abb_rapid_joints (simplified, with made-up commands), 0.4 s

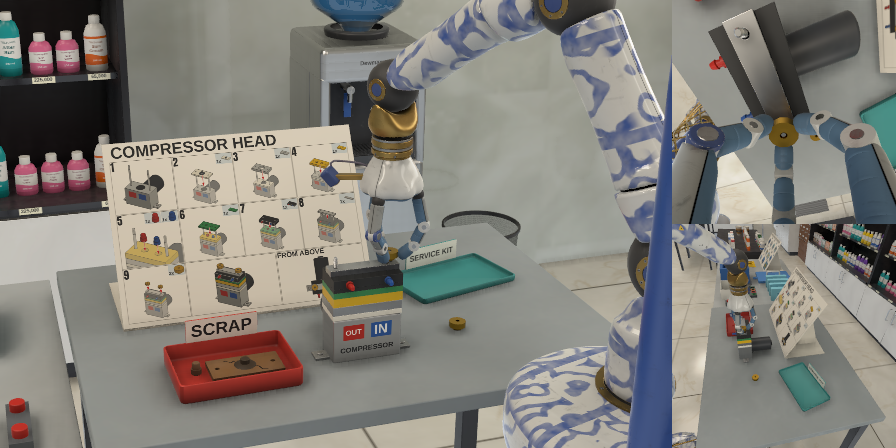R joints -13 24 0 102 -1 54 78, 503 100 163, 0 -1 -100, 43 -90 1, 21, tips 0 -19 146, 17 8 146, -15 9 146. Torso joints 539. Base. Camera -753 1001 797, 79 -50 -36, -54 -84 1
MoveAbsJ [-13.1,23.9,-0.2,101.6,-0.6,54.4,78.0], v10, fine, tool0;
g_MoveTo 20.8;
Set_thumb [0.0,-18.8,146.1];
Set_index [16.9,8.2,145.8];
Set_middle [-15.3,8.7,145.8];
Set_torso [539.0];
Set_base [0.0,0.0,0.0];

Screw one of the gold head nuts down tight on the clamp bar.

MoveAbsJ [-11.2,24.5,-0.6,100.4,-0.4,54.9,75.4], v40, fine, tool0;
g_MoveTo 26.0;
Set_thumb [0.0,-21.3,146.1];
Set_index [19.8,10.3,145.8];
Set_middle [-18.1,10.4,145.8];
Set_base [0.0,0.1,0.0];
